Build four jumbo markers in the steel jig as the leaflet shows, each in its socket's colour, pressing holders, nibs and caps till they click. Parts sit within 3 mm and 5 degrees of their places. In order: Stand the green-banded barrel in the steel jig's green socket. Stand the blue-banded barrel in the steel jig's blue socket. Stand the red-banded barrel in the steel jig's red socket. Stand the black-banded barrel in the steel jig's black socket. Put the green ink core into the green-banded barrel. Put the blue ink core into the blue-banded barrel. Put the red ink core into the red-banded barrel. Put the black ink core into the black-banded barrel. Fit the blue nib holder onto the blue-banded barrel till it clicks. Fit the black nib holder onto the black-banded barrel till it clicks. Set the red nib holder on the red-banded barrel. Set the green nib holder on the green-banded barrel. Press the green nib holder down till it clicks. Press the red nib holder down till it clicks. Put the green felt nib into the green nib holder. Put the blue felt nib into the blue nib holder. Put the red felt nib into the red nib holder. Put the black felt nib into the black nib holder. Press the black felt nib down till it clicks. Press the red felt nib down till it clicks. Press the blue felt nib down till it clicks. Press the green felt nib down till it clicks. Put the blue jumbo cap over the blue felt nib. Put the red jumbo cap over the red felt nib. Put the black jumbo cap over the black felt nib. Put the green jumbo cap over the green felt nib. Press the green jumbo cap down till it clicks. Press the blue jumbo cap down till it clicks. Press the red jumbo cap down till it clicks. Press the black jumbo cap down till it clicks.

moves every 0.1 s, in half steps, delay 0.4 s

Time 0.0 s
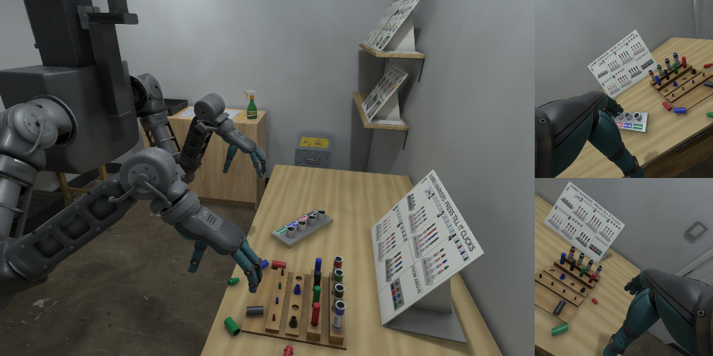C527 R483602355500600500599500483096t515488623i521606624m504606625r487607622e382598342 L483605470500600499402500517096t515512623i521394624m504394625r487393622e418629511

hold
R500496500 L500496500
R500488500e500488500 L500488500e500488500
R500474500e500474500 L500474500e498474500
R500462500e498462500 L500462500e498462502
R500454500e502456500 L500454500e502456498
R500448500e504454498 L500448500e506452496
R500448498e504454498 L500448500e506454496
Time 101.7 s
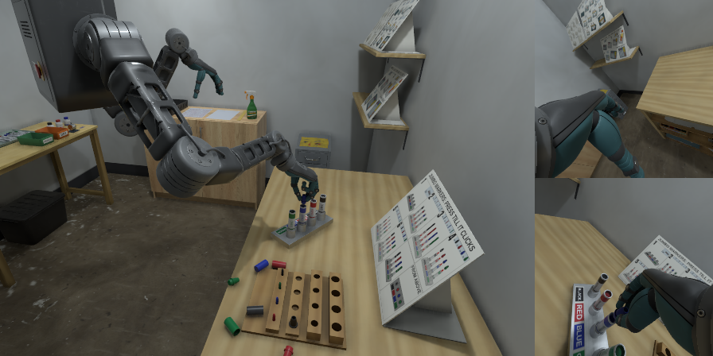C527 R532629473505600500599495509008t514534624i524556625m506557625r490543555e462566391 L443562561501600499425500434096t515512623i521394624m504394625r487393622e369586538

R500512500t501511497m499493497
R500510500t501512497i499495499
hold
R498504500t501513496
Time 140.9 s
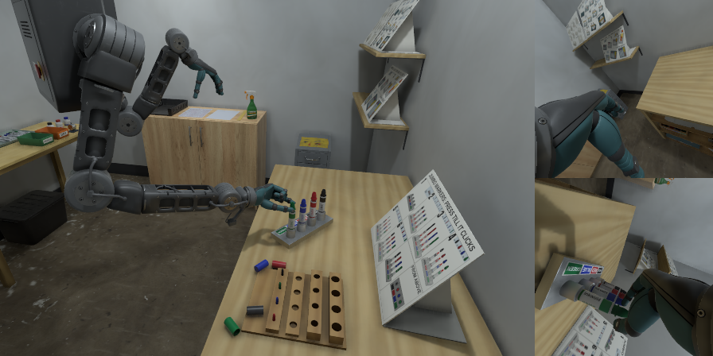C527 R521633466595528484517499599016t515525624i515568626m507544568r490541562e398588408 L443562561501600499425500434096t515512623i521394624m504394625r487393622e369586538

R500456500m500501501
R500466500
R500480500m499501501
Rm499501501
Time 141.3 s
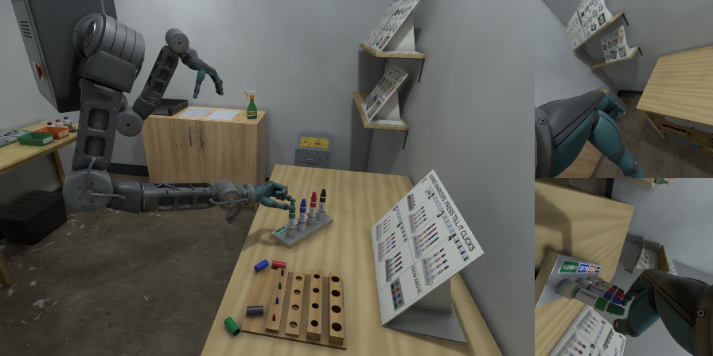C527 R521629466595528484517499599015t515525624i515569626m507542572r490540566e396588407 L443562561501600499425500434096t515512623i521394624m504394625r487393622e369586538

R500498500500500498500
hold
hold
hold
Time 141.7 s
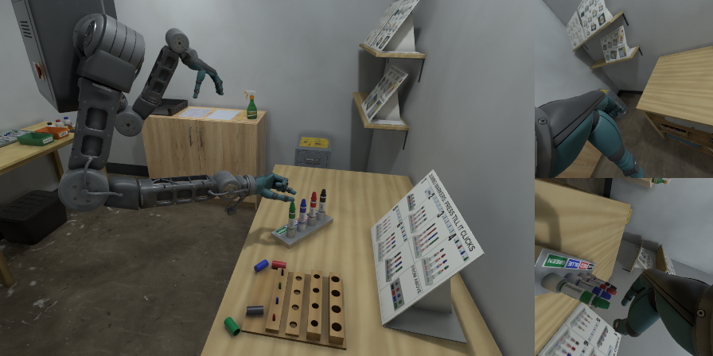C527 R521623466595528484517499599016t515525624i515569626m506543573r490540566e395587407 L443562561501600499425500434096t515512623i521394624m504394625r487393622e369586538

Rt500499500i500502500m500500501
Rt499491502i501511502m500501511
Rt499478502i501523502m499509532
Rt500469499i504529499m498537546
Rt501473497i508522497m500558537
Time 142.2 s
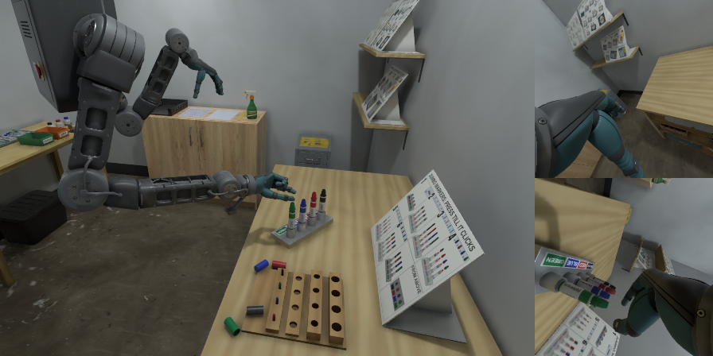C527 R521623466595527484517499599016t515525624i515569626m506543574r490540566e395587407 L443562561501600499425500434096t515512623i521394624m504394625r487393622e369586538

Ri507513497m501544517
Rm502527501
Rm501511499
hold
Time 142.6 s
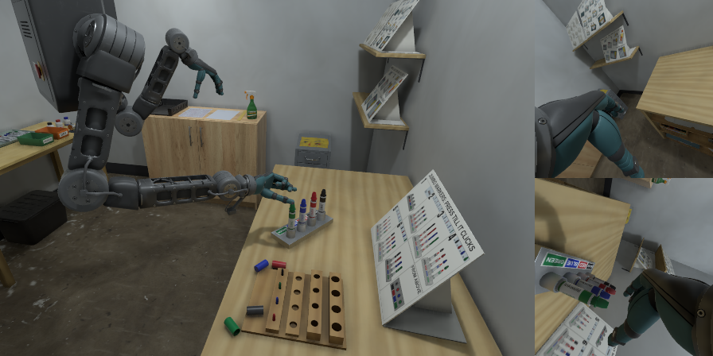C527 R521623466595527484517499599068t515499626i518597627m504566618r490540566e395587407 L443562561501600499425500434096t515512623i521394624m504394625r487393622e369586538

hold
hold
R500496498502500510500t500516501i500488501m500488500
R502494498504500522500
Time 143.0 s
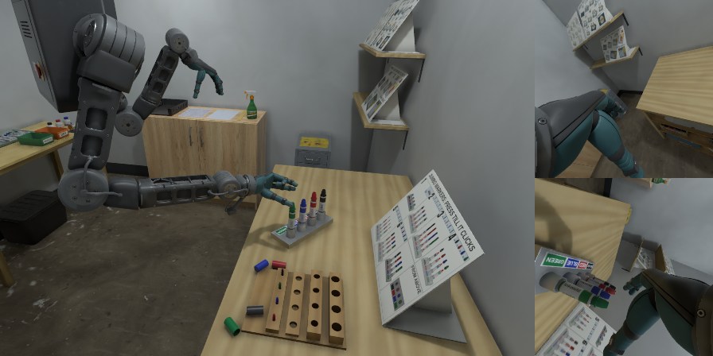C527 R521623466595527484517499599096t515488623i524605624m506605625r490540566e395587407 L443562561501600499425500434096t515512623i521394624m504394625r487393622e369586538

R504492498504500526500t499513500i500488500m500488500
R504492500506500526500t499512500i500490500m500488500
R502492500506500526500t500514500i500489500m500488500
R502492500504500526500t500514500i500489500m500488500e530496477
R504492500504500524500t500511500i500489500m500488500e541492467
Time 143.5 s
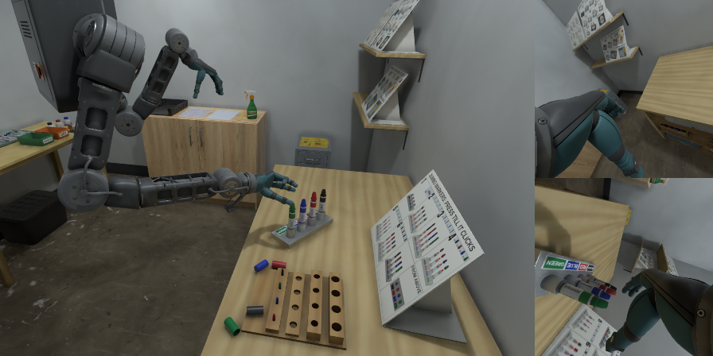C527 R521622465593534484517499599080t516501625i524595626m506596625r490540566e396587405 L443562561501600499425500434096t515512623i521394624m504394625r487393622e369586538

R506494500506500526500t500509500i500488500m500488500e547490461
R506494498506500526500t500498500i500498500m500498500
R506494498504500526500t501509498i500494499m500495499r500500499
R504496498504500526500t500503500i500495500m500495500r500500501
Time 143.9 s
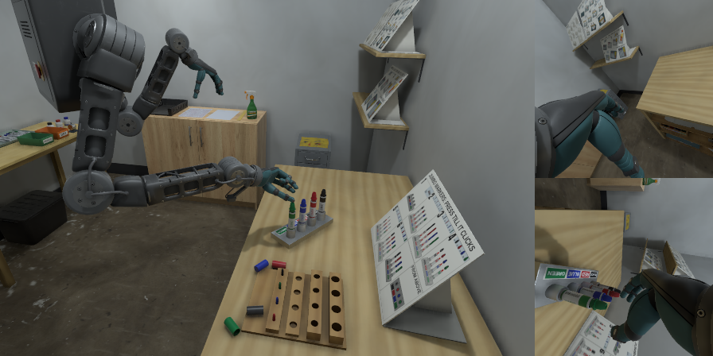C527 R521621465585551486517500599050t515516624i524581626m506582625r490540566e401587402 L443562561501600499425500434096t515512623i521394624m504394625r487393622e369586538

R506496498506500526500m500495500
R506496498506500526500t500506499i500496499m500496499r500501500
R506496500506500524500t502522493i499489497m500490496r500500497
R506496500504500524500t500499500i500501500m500500501r500500499
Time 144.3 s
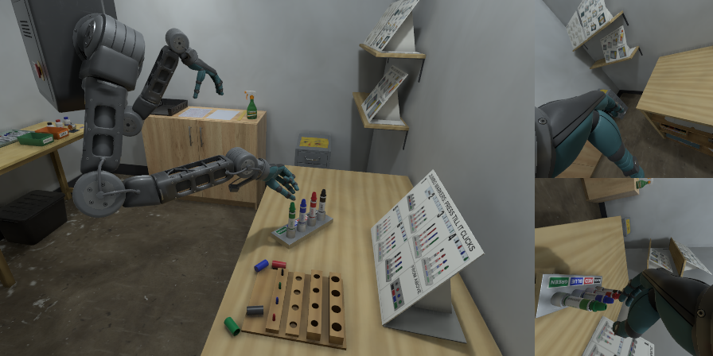C527 R522621465574567487517500599035t515522624i524573626m506573625r490540566e410585396 L443562561501600499425500434096t515512623i521394624m504394625r487393622e369586538

R506496498504500526500i500504501m500503502r500500501
R508496498506500526500
R506498498506500526500r500500501
R506500498506498526500
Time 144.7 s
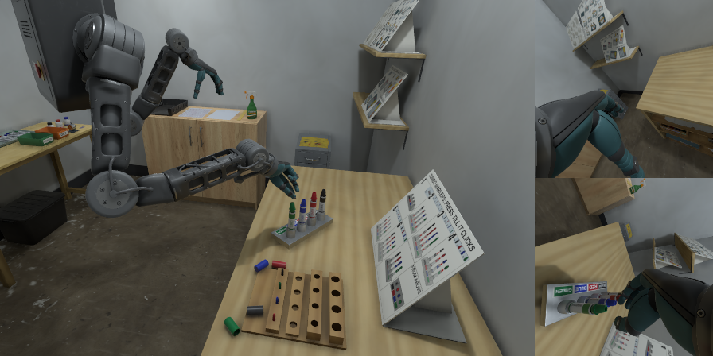C527 R522621465560579490517500599015t516534622i523564624m506564624r490541565e419584394 L443562561501600499425500434096t515512623i521394624m504394625r487393622e369586538

R506500498504500526500
R506500498504500526500
R506502500506500526500
R506504500506500524500
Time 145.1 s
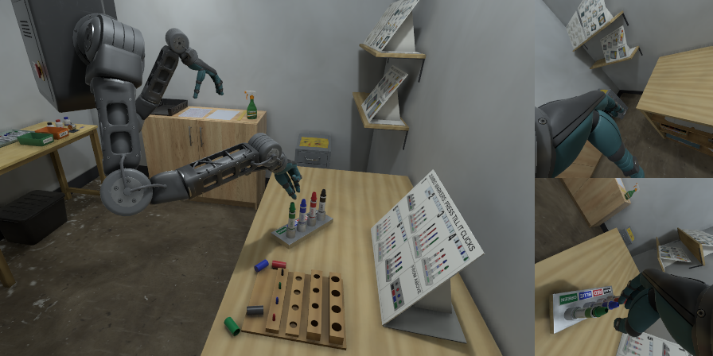C527 R523620465544589493517500599026t515527624i523567625m506567626r490541566e427583393 L443562561501600500425500434096t515512623i521394624m504394625r487393622e369586538

R504504500504500524500
R504504498504500526500
R504502498506500526500
R504504500504500520500
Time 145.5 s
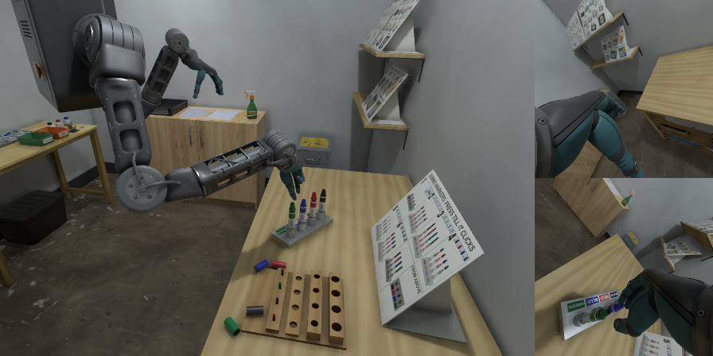C527 R524621464527596496516500599026t515526624i523567625m506567626r490540566e435582394 L443562561501600500425500434096t515512623i521394624m504394625r487393622e369586538

R502506500502500514500
R502508500502500508500
R500508500502500506500
R500510500
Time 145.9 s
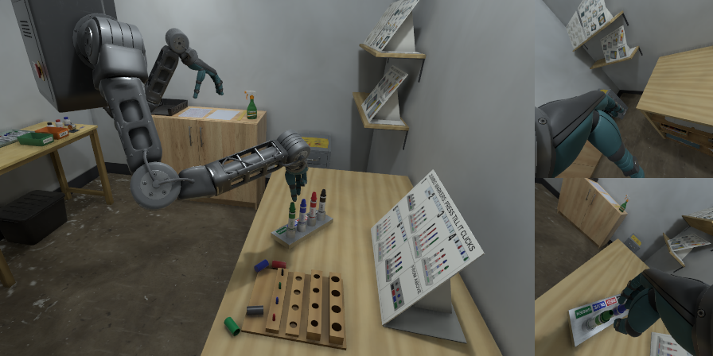C527 R524622464509600499516500599026t515526624i523567625m506567626r490540566e442581396 L443562561501600500425500434096t515512623i521394624m504394625r487393622e369586538

R500508500500500504500
hold
hold
hold
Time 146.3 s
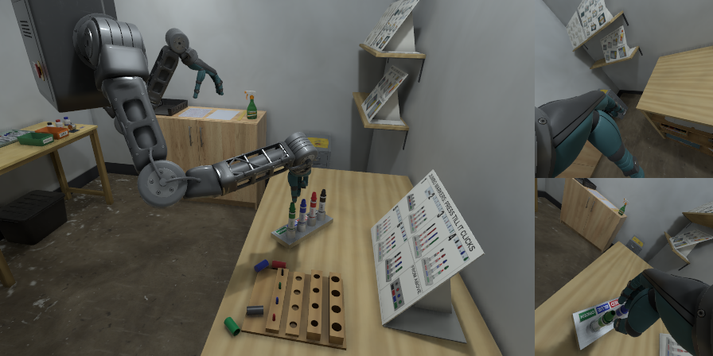C527 R524623464501600500516500599026t515526624i523567625m506567626r490540566e445580397 L443562561501600499425500434096t515512623i521394624m504394625r487393622e369586538

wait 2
R498508500
R494516502
R492522502500500498500
R492524502
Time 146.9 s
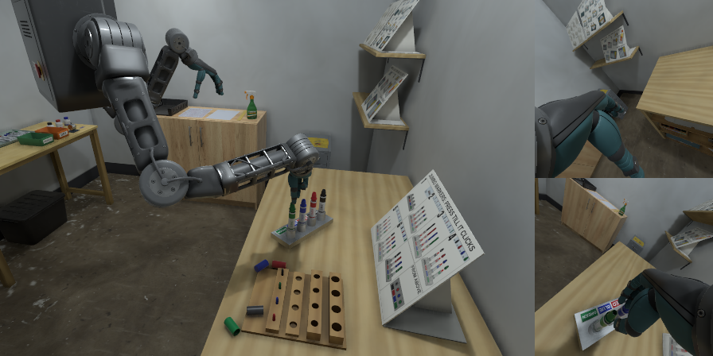C527 R524624464499600500516500599026t515526624i523567625m506567626r490540566e445580398 L443562561501600499425500434096t515512623i521394624m504394625r487393622e369586538

R496524500
R498524500
R500518500
R500512500
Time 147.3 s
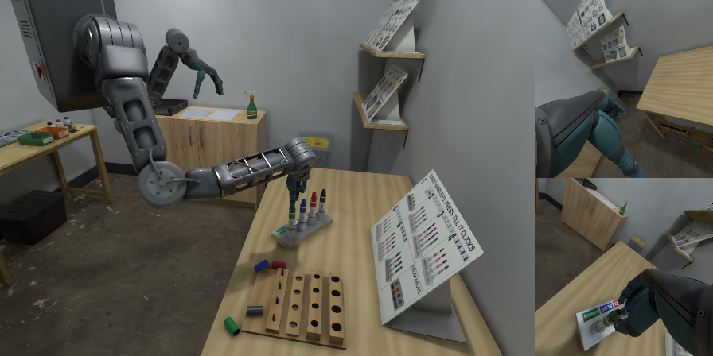C527 R523628465500600500516500599026t515526624i523568625m506567626r490540566e444581398 L443562561501600499425500434096t515512623i521394624m504394625r487393622e369586538

hold
hold
R500500500t500505500i500496500m500495499
hold
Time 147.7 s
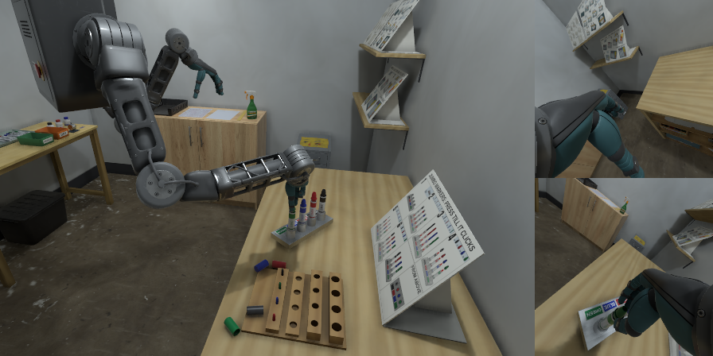C527 R522632465500600500516500599026t515526624i523568625m506567626r490540566e443582398 L443562561501600499425500434096t515512623i521394624m504394625r487393622e369586538

Ri500496500m500495500
Rt500503500i500496500m500496500
Rt500503500i500496500m500496500
Rt500503500i500495500m500495500
Rt500503500i500495500m500496500
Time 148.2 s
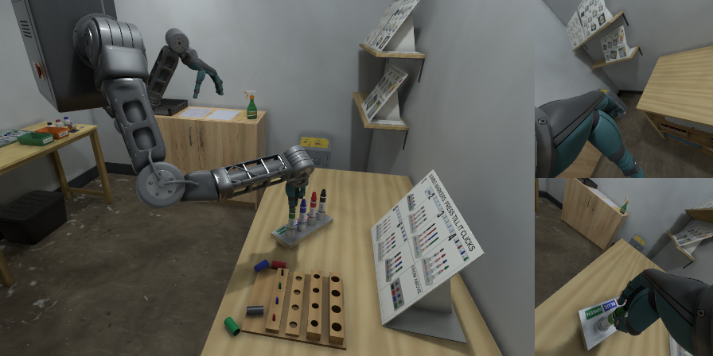C527 R522632465500600500516500599018t515530624i523564625m506563625r490540566e443582399 L443562561501600499425500434096t515512623i521394624m504394625r487393622e369586538

Rt500499500i500495500m500501500
Ri500495500
Rt500506498i500498499m500496498r500500499
Rt501513497i499497498m500493498r500500497
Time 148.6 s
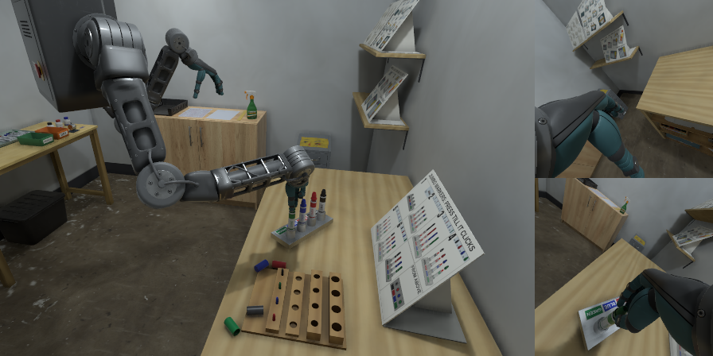C527 R522632465500600500516500599012t515533624i523560625m506559625r490540566e443582399 L443562561501600499425500434096t515512623i521394624m504394625r487393622e369586538

Rt501509498i499499499m500495499
Rt501509498i499497499m500494498r500500497
R500504500504500502500t501509497i499495498r500500497
R500508498506500504500t501510497m499492496
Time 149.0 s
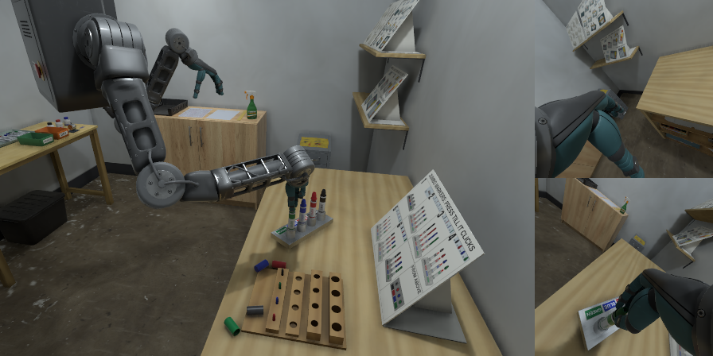C527 R522632465500600500516500599011t515532624i524556626m506559625r490540566e443582399 L443562561501600499425500434096t515512623i521394624m504394625r487393622e369586538

R498512498t501511497r500500497
R496516498502500502500t502512496i499495498m499491496
R496520498t502514496i499494498m500490496r500501497
R494524496e496508510
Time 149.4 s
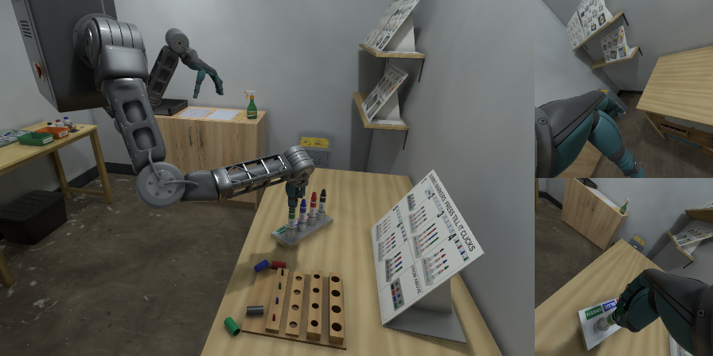C527 R522632465500600501516499599009t515534624i524557625m507559626r490541562e443582399 L443562561501600499425500434096t515512623i521394624m504394625r487393622e369586538

R492528496494500500500m500490495r500501498
R490534496490500500500m500491496r500501498
R488536496
R488532494
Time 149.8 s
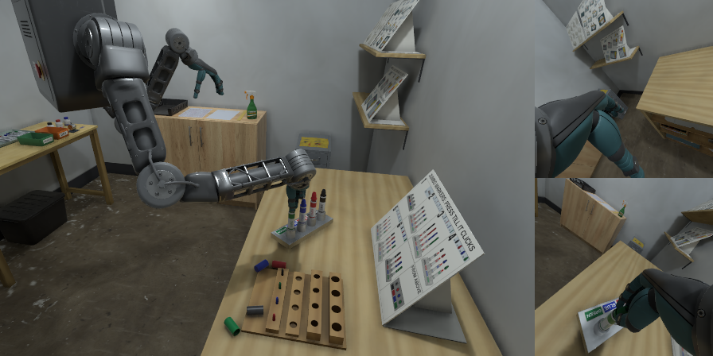C527 R523634465499600504516496599008t515535624i524556625m506558626r490541558e442583400 L443562561501600499425500434096t515512623i521394624m504394625r487393622e369586538

hold
hold
hold
R490522494t500511497i498496499m499493497r500501500
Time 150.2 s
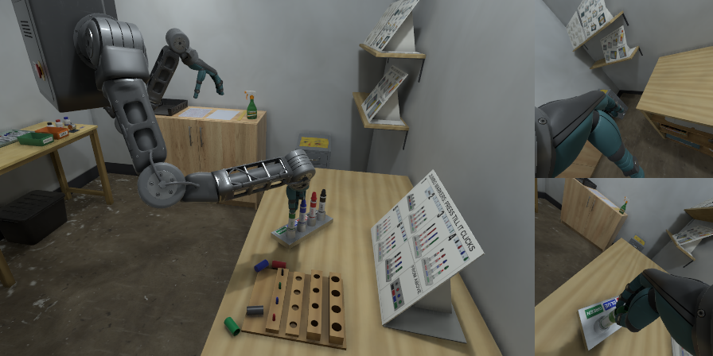C527 R523635465500600501516499599008t516535624i524556625m506559626r490542556e442583400 L443562561501600500425500434096t515512623i521394624m504394625r487393622e369586538

R492514496t500509497i499497499m499494497
R494506498498498500500t500507498m500494498
R498500500t500505499i500498500m500496499
R500498500t500502500i500499500m500498500
Rt500499500i500501500m500501500
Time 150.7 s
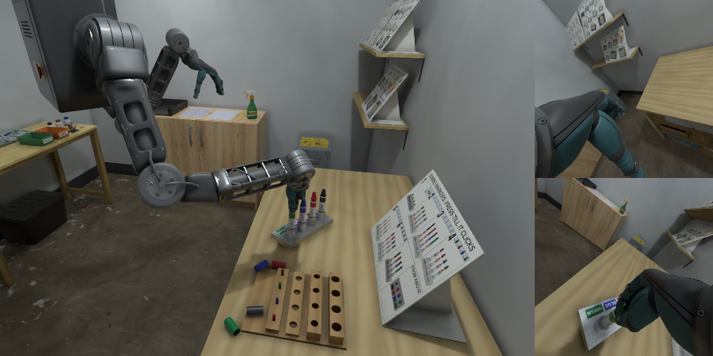C527 R523635464500600501516499599008t516535624i524556625m506559626r490543556e442583400 L443562561501600500425500434096t515512623i521394624m504394625r487393622e369586538

Rt500497500i499503500m500503500
Rt500495499i500505499m500506499
Rt500492500i500510500m500509499r500498504
Rt500495500i500508500r500497506
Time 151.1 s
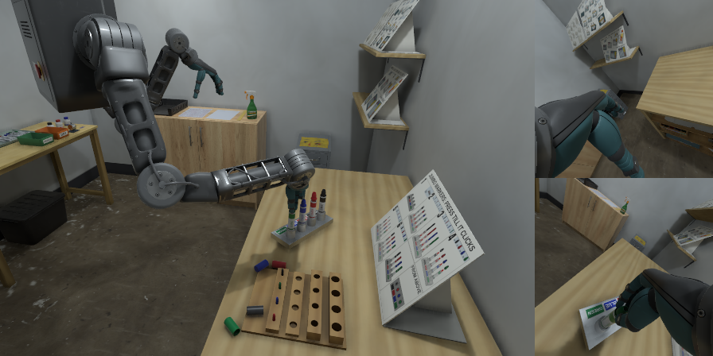C527 R522634464500600500515500599010t515534624i524557625m506559626r490543556e442583400 L443562561501600499425500434096t515512623i521394624m504394625r487393622e369586538

Rm500503500r500497507
R500496500i500501500r500499506
R500474500m500499500
R504448502
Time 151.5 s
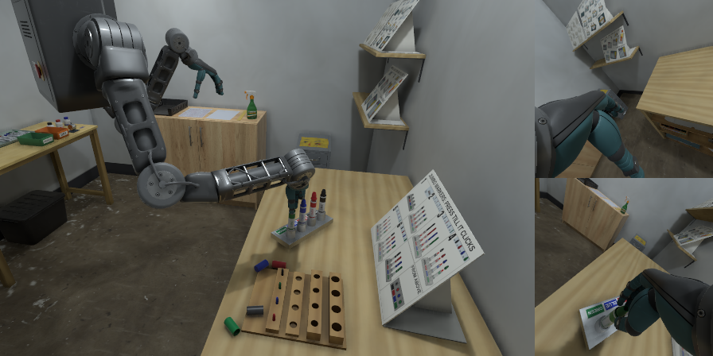C527 R522634464500600500515500599024t515527624i524565625m506567625r490542558e443583400 L443562561501600499425500434096t515512623i521394624m504394625r487393622e369586538

R518428514500494498500r500500501
R535424531500486500500
R555436549500480500500
R569458559500476500500
